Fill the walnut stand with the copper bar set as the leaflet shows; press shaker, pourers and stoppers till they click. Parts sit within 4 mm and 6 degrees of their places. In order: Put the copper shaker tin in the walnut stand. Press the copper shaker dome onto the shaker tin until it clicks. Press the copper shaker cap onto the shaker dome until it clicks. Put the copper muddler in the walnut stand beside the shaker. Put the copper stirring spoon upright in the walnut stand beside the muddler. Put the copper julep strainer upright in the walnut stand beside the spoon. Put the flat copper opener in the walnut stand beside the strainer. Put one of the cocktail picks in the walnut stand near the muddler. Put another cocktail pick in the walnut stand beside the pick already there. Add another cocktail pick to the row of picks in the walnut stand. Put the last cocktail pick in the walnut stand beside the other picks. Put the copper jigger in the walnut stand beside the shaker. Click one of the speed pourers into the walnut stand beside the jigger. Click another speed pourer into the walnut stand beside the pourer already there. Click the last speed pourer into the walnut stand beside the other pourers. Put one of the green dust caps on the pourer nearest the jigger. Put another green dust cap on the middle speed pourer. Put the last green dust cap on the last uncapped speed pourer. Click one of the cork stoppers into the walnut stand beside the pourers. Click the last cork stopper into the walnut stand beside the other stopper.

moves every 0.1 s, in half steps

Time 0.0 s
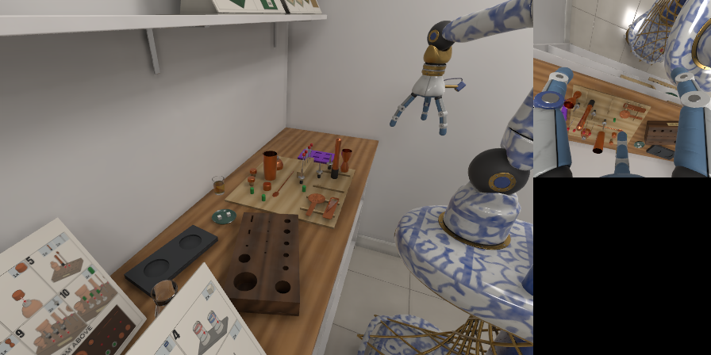C530 R620576467501600499443500418142t500418647i571541647m429541647e650497393

hold
B503498500
B512493500
B523487500
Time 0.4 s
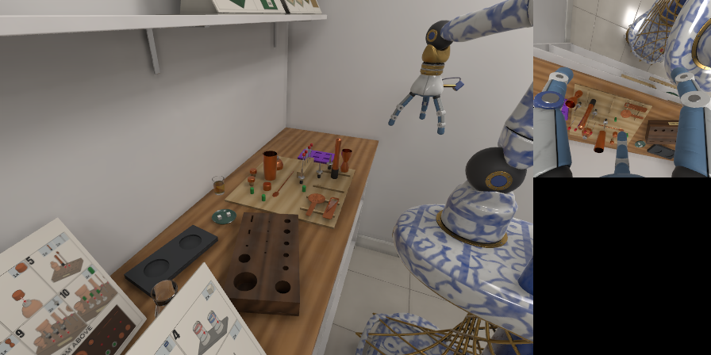C530 R619576470501600500443500418142t500418647i571541647m429541647e649497395

B532482500
B537478500
B539477500
B538478500
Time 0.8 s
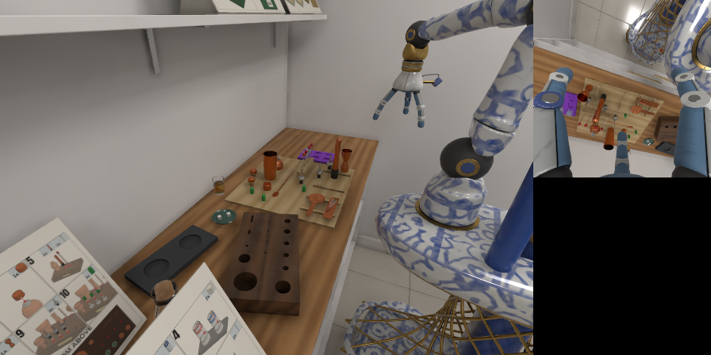C530 R611576486501600499443500418142t500418647i571541647m429541647e642497410

B533481500
B524486500
B513492500
hold
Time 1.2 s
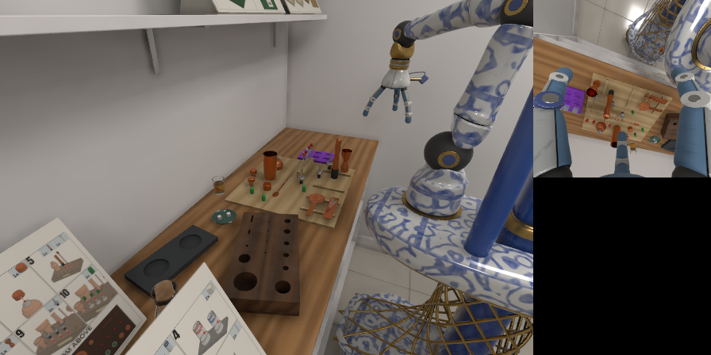C530 R607576495501600499443500418142t500418647i571541647m429541647e637497421

hold
hold
hold
R498500500
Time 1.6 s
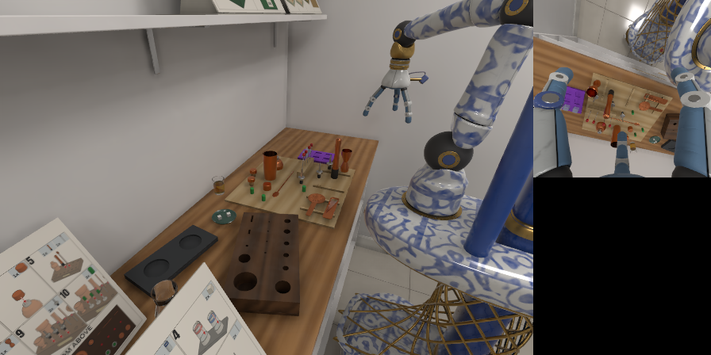C530 R607576495501600499443500418142t500418647i571541647m429541647e637497421

R489494506502500498500
R464488519505502495500e467494509
R432482531509502493500e438490519
R396484540513502492500e415492530
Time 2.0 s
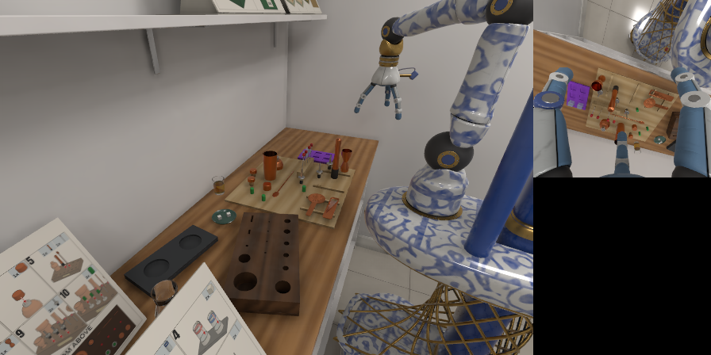C530 R597573500505600504442506418142t500418647i571541647m429541647e630496423

R365498543511500492500
R344518537
R330538527500498502500e402516566
R334552514497498508500e417522570
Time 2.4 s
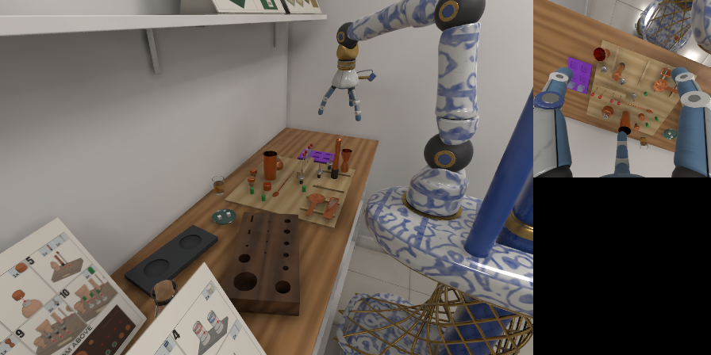C530 R565578506508599507443510418142t500418647i571541647m429541647e608497435

R357556503491500511500e436526567
R386548493490500514500e453524555
R424534492491500511500e473518538
R463516495
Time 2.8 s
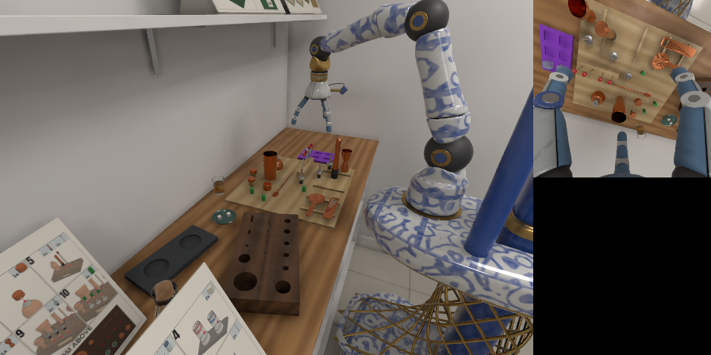C530 R544587505501600500443501418142t500418647i571541647m429541647e597502447

hold
R498500500
hold
hold
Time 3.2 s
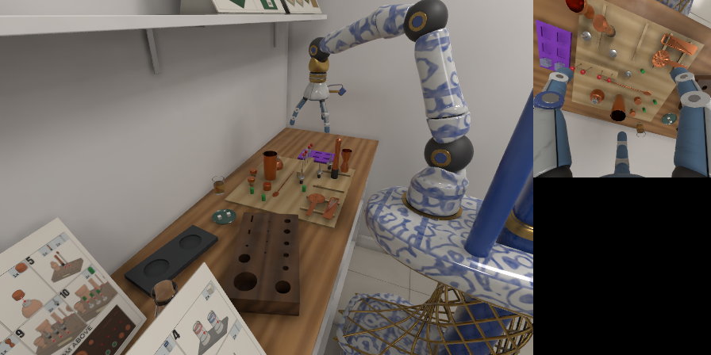C530 R543587505500600500443500418142t500418647i571541647m429541647e596503447

R488502502t500505500i495497500m505497500
R472504504t500511500i491495500m510495500
R447512509t500511500i490494500m510494500
R425518512t500510500i491495500m509495500
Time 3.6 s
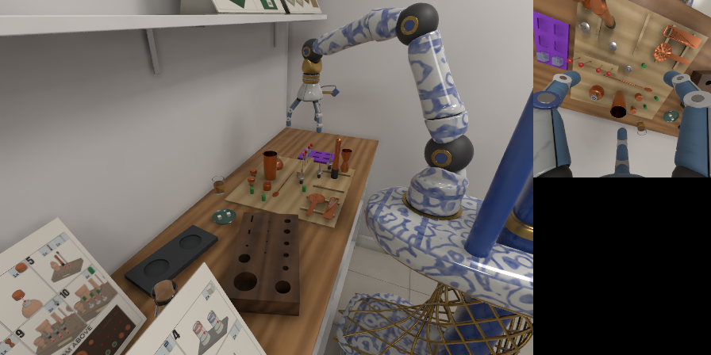C530 R535589507501600500443500418125t500429647i561535647m439535647e592505450

R407526515t500507500i491495500m509494500
R403532517500500502500t500505500i491495500m509495500
R403538517t500505500i491495500m509495500
R405546517500500502500t500506500i491495500m509495500
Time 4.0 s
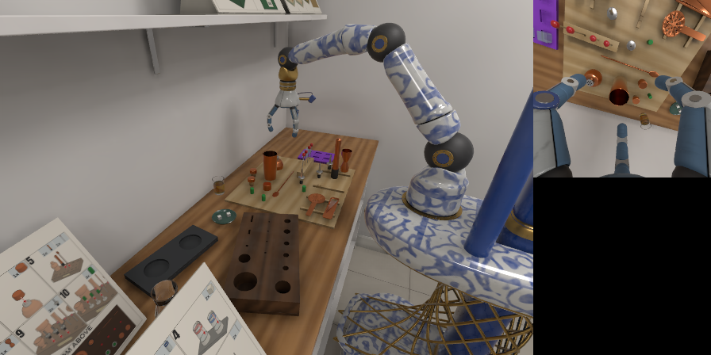C530 R515596510501600500443500418103t500437647i550529647m450529647e578516458

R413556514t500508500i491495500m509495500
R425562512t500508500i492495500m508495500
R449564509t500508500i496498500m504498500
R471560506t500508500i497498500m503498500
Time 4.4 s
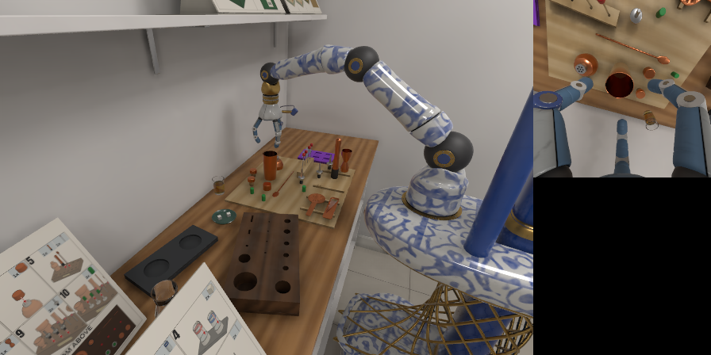C530 R502607512501600500443500418085t500446647i542525647m458524647e566530464

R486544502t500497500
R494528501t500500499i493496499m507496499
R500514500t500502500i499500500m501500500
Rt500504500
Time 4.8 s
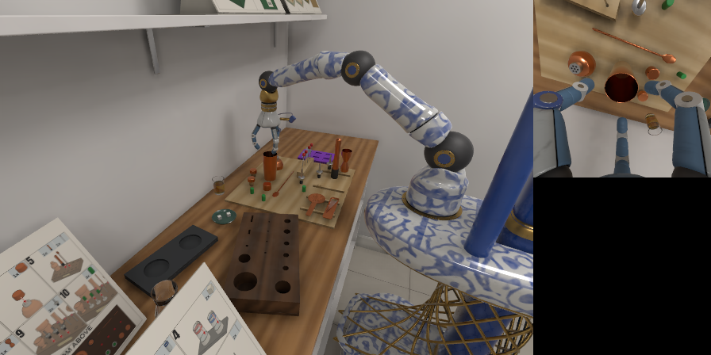C530 R500615512500600500443500418078t500449647i539523647m461522647e564533465

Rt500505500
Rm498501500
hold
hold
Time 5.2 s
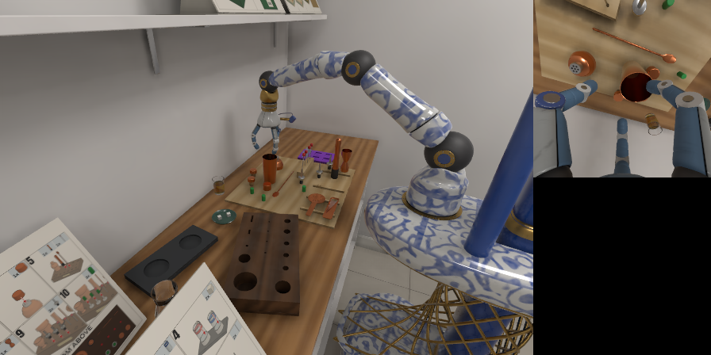C530 R500614512500600500443500418078t500452647i540524647m459524647e564532465

R501490490
R504484481
R504488471
R504498471
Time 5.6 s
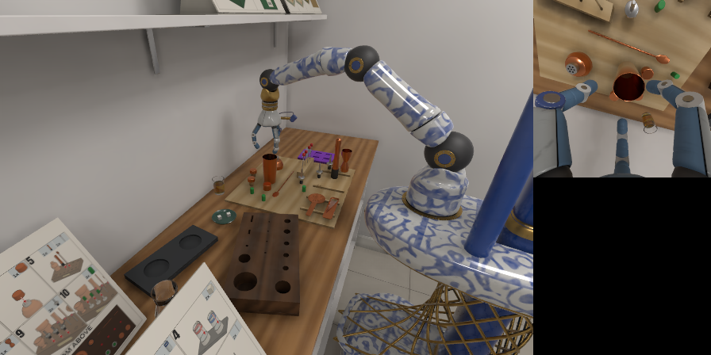C530 R501613508500600500443500418078t500452647i540524647m459524647e566529463

R503508479
R503514490
R500512498
hold
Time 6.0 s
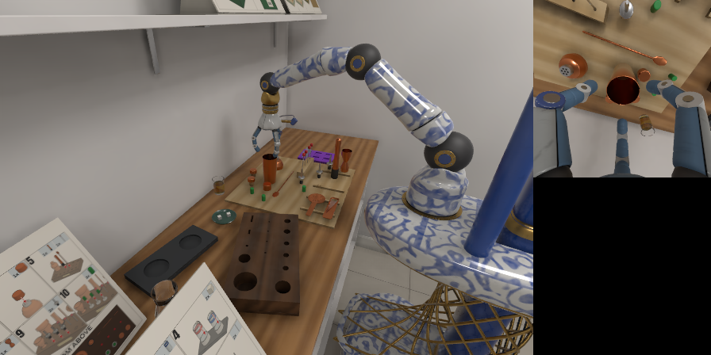C530 R501615506500600500443500418078t500452647i540524647m459524647e566528462

R500500500
hold
hold
R500508498
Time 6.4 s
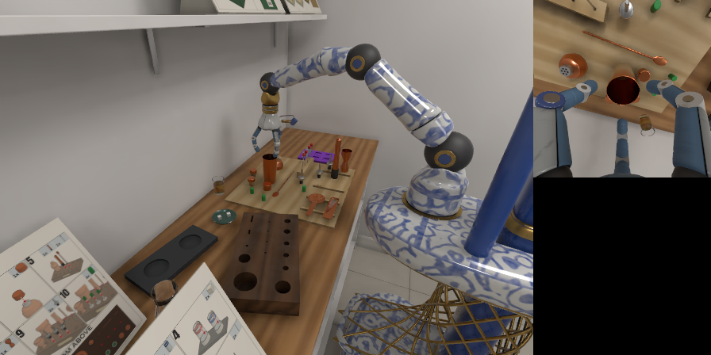C530 R501615506500600500443500418078t500452647i540524647m459524647e566528462

R500518498
R500526498
R500530498
R500530498
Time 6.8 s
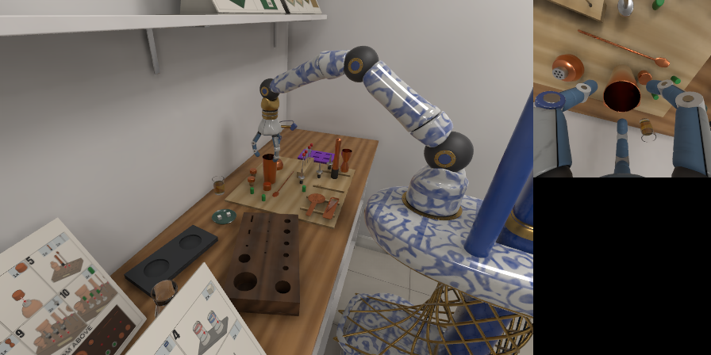C530 R501621505500600500443500418078t500452647i540524647m459524647e565529462

R500530500
R500528500
R500522500
R500510500
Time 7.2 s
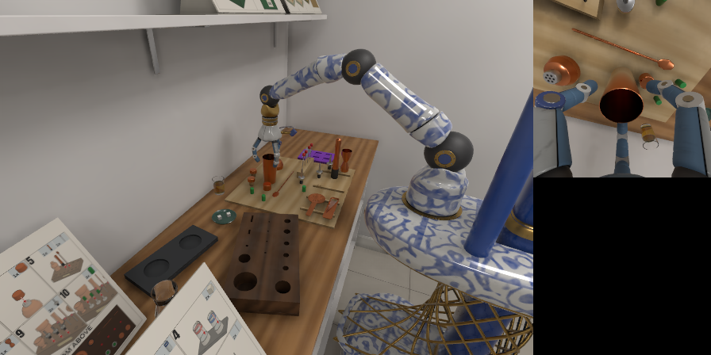C530 R501626505500600500443500418078t500452647i540524647m459524647e564531463

hold
hold
hold
R500500500
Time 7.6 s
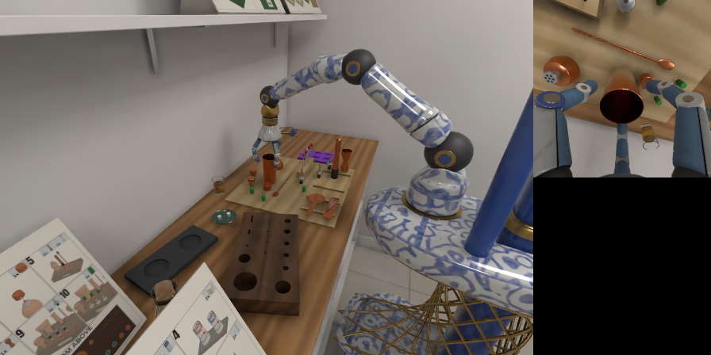C530 R501626505500600500443500418078t500452647i540524647m459524647e564531463

Rt500505500i496497500m504497500
hold
Rt500505500i496497500m504497500
Rt500505500i495497500m505497500
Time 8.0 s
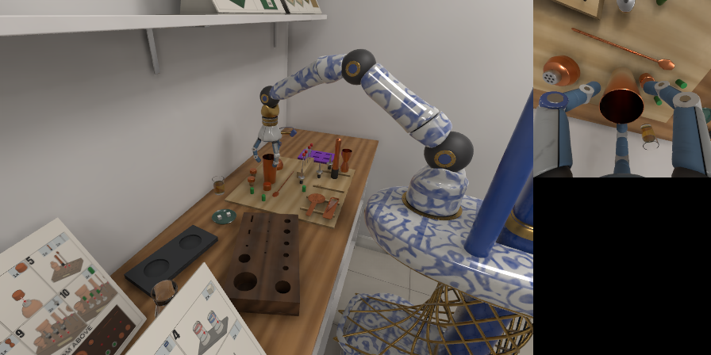C530 R501626505500600500443500418069t500458647i537521647m463521647e564532463

Rt500505500i495497500m505498500
Rt500505500i495497500m505497500
Rt500505500i495497500m505497500
Rt500505500i495497500m505497500
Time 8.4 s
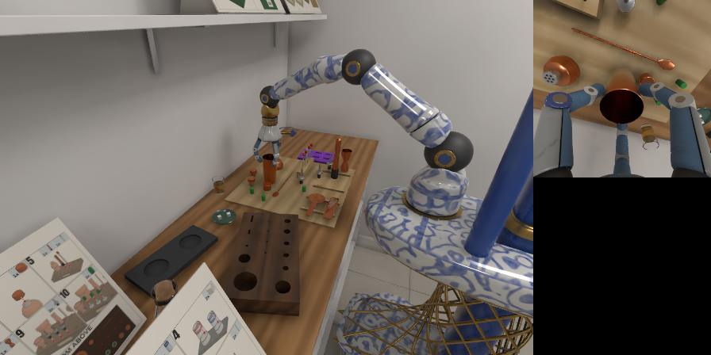C530 R501626505500600500443500418056t500464647i531518647m468518647e564532463

Rt500505500i495497500m505497500
Rt500503499i496498498m504498498
Rt500507498i490494497m510495497
Rt500511496i485492494m515492494
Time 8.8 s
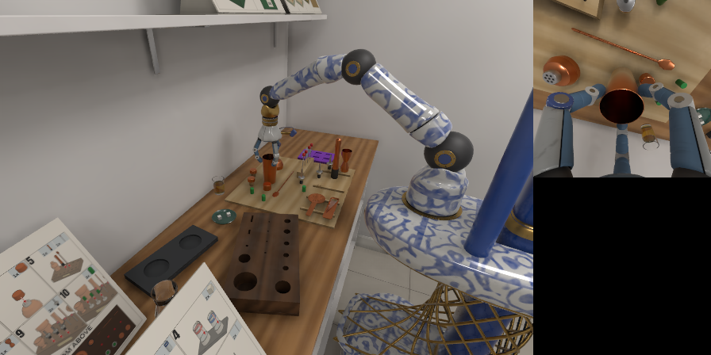C530 R501626505500600500443500418054t500465647i530517647m469518647e564532463

Rt500511497i485491495m515491495
Rt500511497
hold
hold
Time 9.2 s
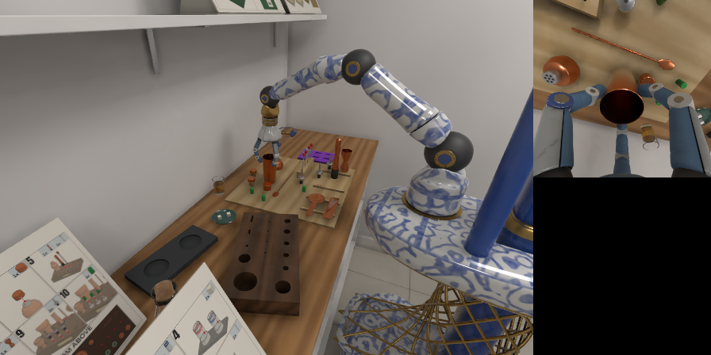C530 R501626505500600500443500418053t500465646i530517647m470517646e564532463

hold
R500484500
R500466498
R501442490500502500500
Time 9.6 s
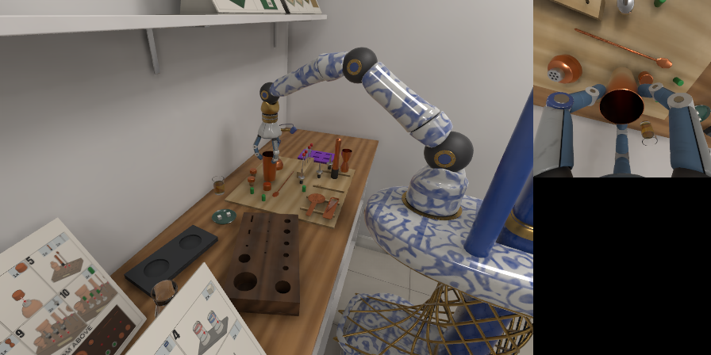C530 R501621505500600500443500418053t500465646i530517647m470517646e564530463

R499426476500506500500
R495422450500514500500
R492430426498520500500
R489442407498524500500
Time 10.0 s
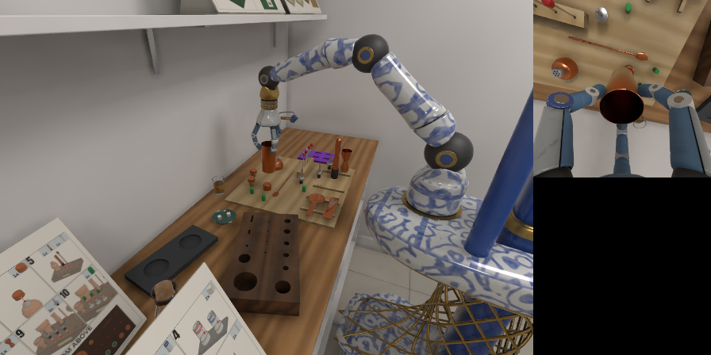C530 R500606494499600500434500425053t500465646i530517647m470517646e568522456

R488452399500526500500
R488462395500528498500
R488466395498528498500
R488472395498530500500
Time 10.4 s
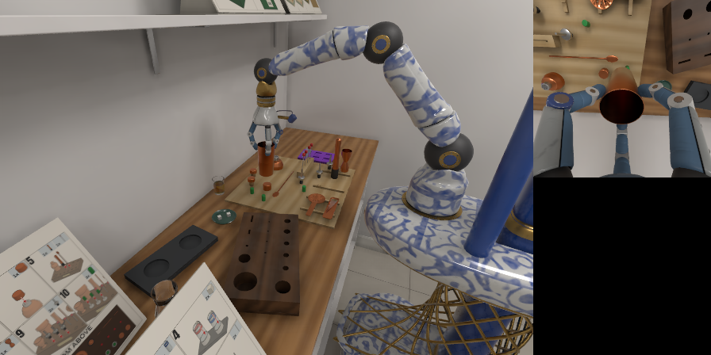C530 R497599472500600501420500440053t500465646i530517647m470517646e571514444

R489476392498530500500
R487480391498528500500
R487482391498528498500
R487484391498528498500e499492448
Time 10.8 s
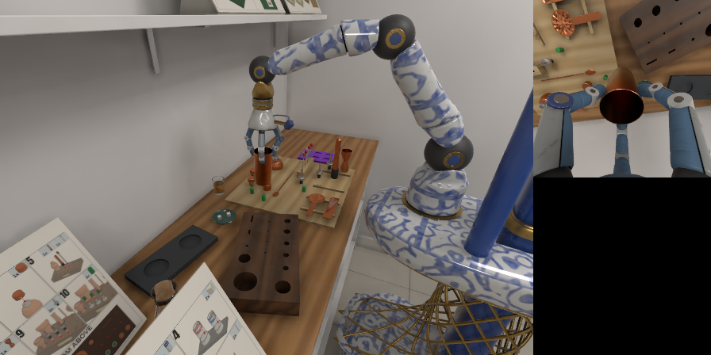C530 R495595449500600501409500459053t500465646i530517647m470517646e572511433

R487486391500530500500e499494450
R487488391500530500500e498498456
R487492391498530500500e494502458
R487494391498528500500
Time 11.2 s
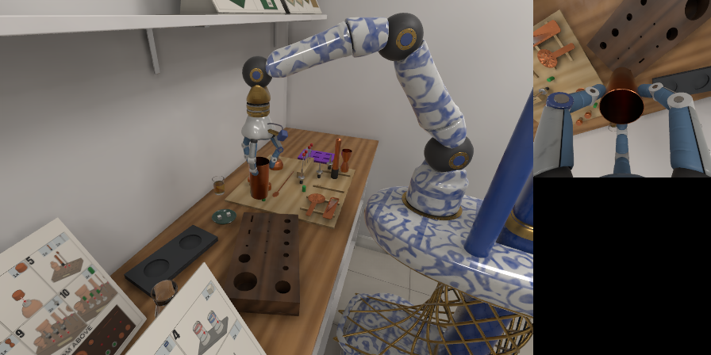C530 R492593426500600501402500480053t500465646i530517647m470517646e572510423

R489498390500528500500
R489500390500530500500
R487502391498530500500
R487506389498530500500
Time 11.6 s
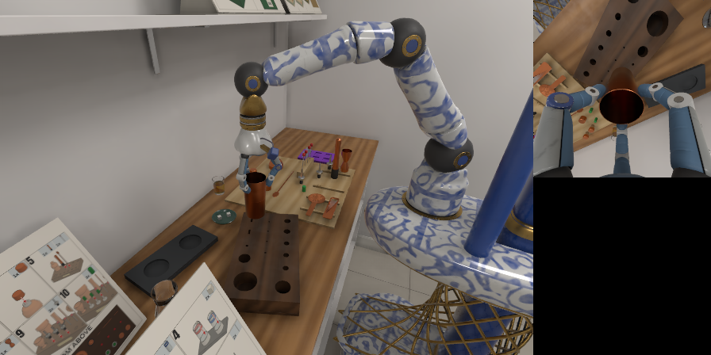C530 R490593405500600501400500499053t500465646i530517647m470517646e569512414

R487510391498530500500
R487516391498528500500
R487524393498528500500
R490534398500528500500
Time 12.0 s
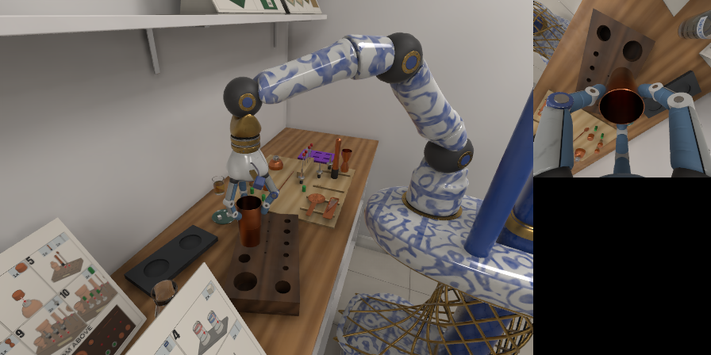C530 R487597380501600501403501522053t500465646i530517647m470517646e564519404

R491544406500524500500
R493552432498518500500
R494556458498512500500
R498544482
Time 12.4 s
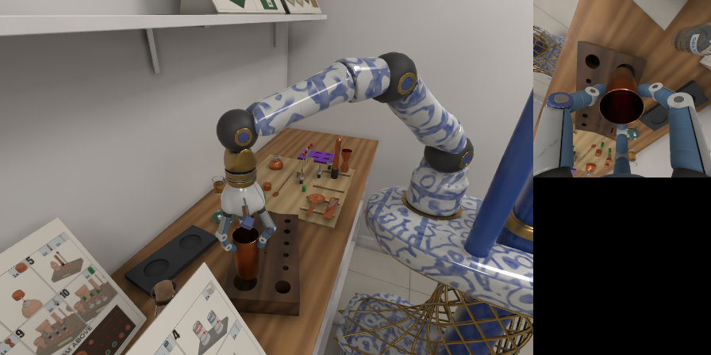C530 R486608367502600501406501534053t500465646i530517647m470517646e560527395

R499528494
R500512500
hold
hold
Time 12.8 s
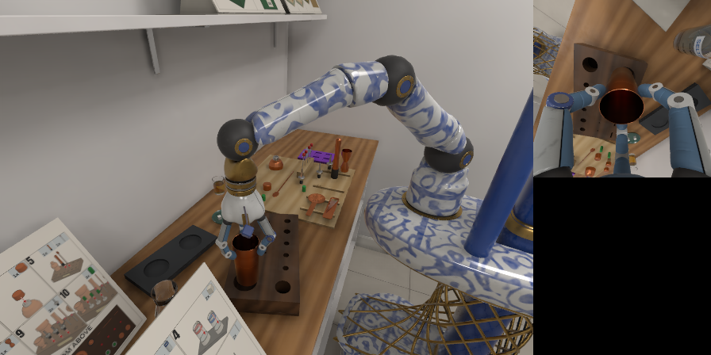C530 R486611366501600501406501534053t500465646i530517647m470517646e559528395

hold
hold
hold
hold
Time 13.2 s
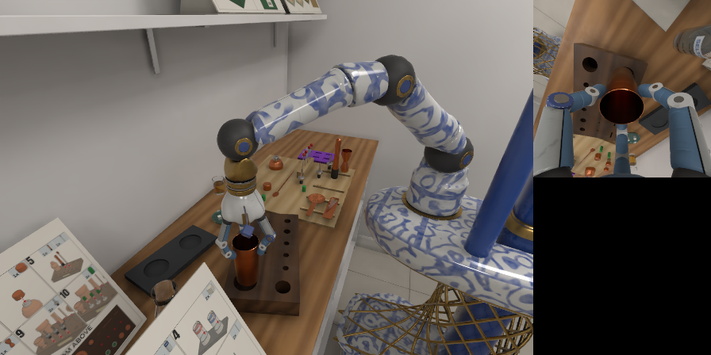C530 R486611366501600501406501534053t500465646i530517647m470517646e559528395

R497504505
R491508509
R491512509i485493495m515493496
R495514507
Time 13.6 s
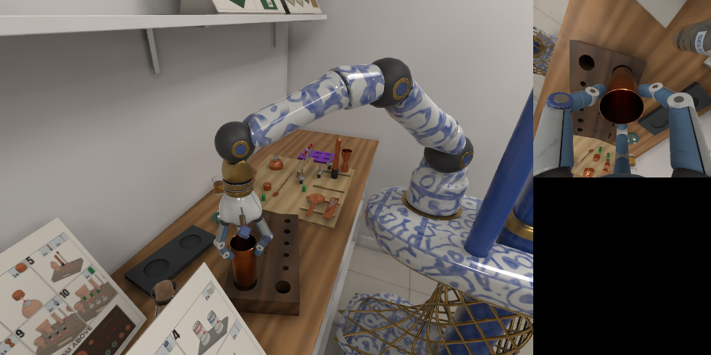C530 R484613368501600501406501534053t500465646i529517647m470517647e558529395

R498516502500500502500
R498514500
R500512500
R500510500
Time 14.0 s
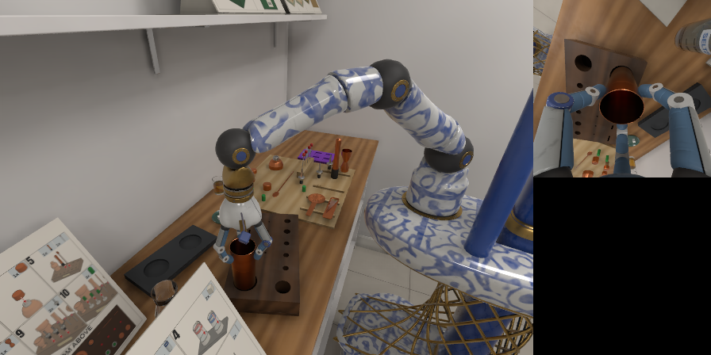C530 R484616368501600501406500534053t500466646i529517647m470518647e557530395

hold
hold
hold
R502510502
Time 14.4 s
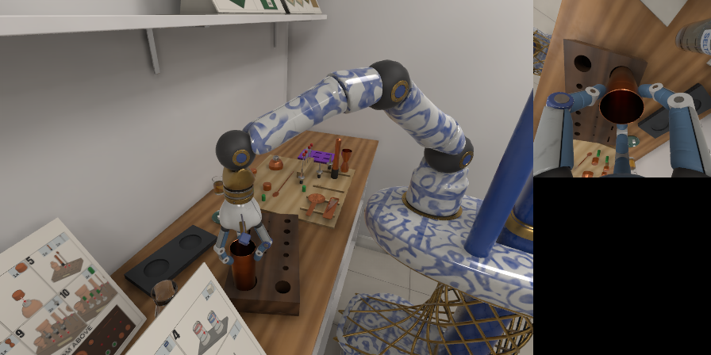C530 R484617368500600501406500534053t500466646i529517647m470518647e557530395

R500520502
R500530500
R500532500
R500530500
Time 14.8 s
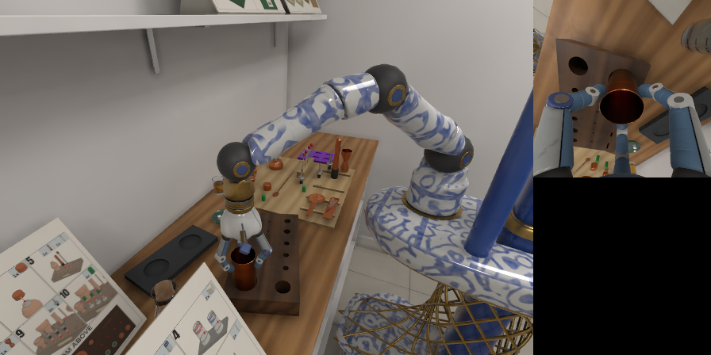C530 R484623368501600501406500534053t500466646i529517647m470518647e556532394

R500524500
R500514500
hold
hold
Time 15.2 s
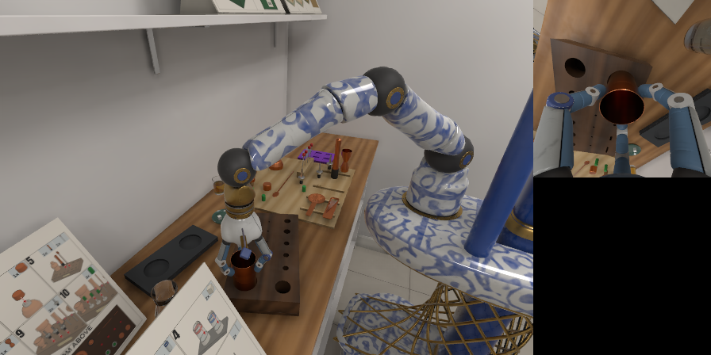C530 R484626368500600501406500534053t500466646i529517647m470518647e555533394

Rt500508498i489494497m511494497
Rt500503499i496498499m504498499
Rt500499500i501500500m499500500
Rt500499500i501501500m499501500
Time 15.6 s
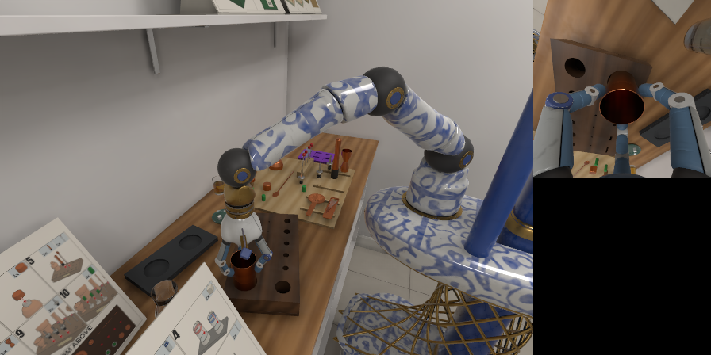C530 R484626368500600501406500534056t500464646i531518647m469518647e555533394

Rt500498500i501501500m498501500
Rt500498500i502501500m498501500
Rt500494500i505503500m495503500
Rt500492500i507504500m494504500
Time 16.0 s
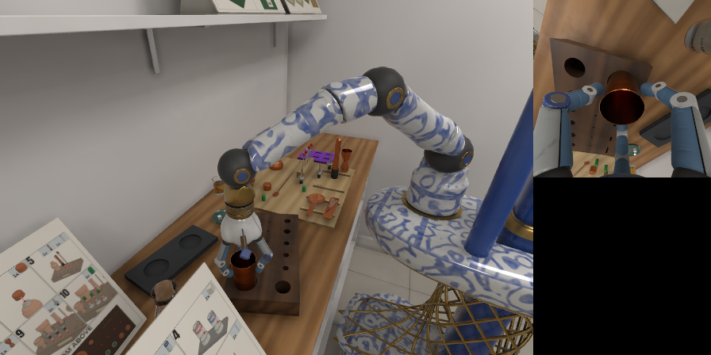C530 R484626368500600501406500534064t500460646i534520647m465520647e555533394

hold
hold
hold
Rm499500500
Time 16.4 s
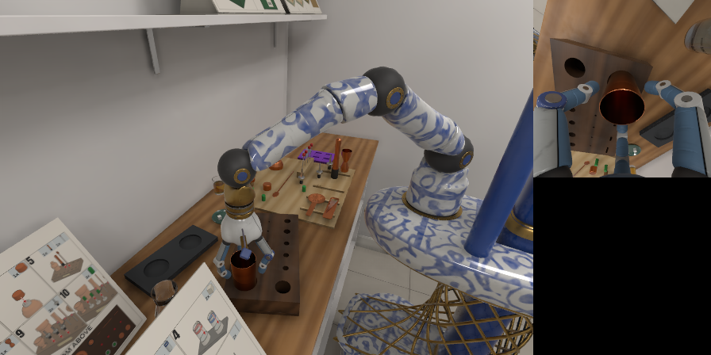C530 R484626368500600501406500534073t500455646i538522647m462523647e555533394

hold
hold
R502486500t500505500i495497500m505497500
R502468502t500511500i490494500m510494500
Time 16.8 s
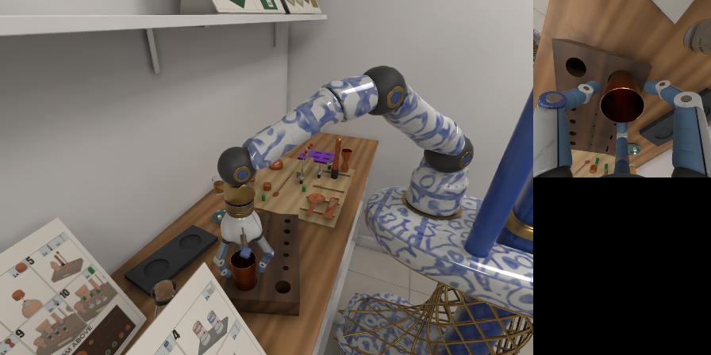C530 R484624368500600501406500534068t500458646i537521647m463521647e555533394

R504444512t500512500i489494500m511494500
R504428528t500512500i489494500m511494500
R508428557t500503500i496497499m504497499
R514440585t500506498i491495497m508495497
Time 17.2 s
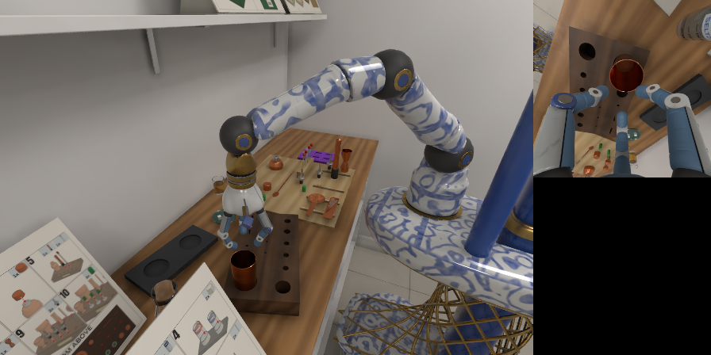C530 R485610376500600501406500534044t500469646i526515647m474515646e559526398

R516454601t500502500i498499500m502499500
R517466609t500502500i498499500m502499500
R517476611t500504500i496497499m505497499
R517480613t500499500i500499500m501500500
